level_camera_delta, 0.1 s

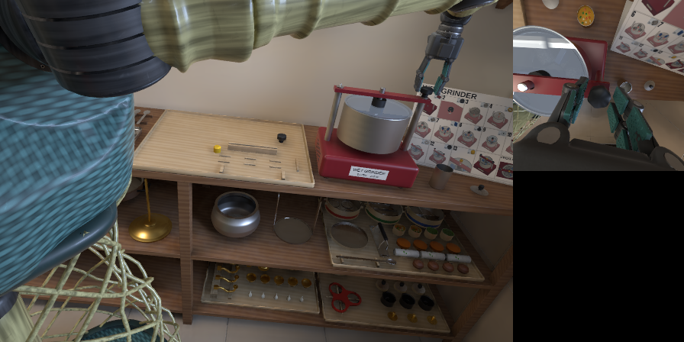R 558 262 980, 0 100 0, 96 0 -29, 45. Base. Camera 581, 5 54 84, 100 -10 0

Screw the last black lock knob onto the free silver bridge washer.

R493477502500496500500 B500500500
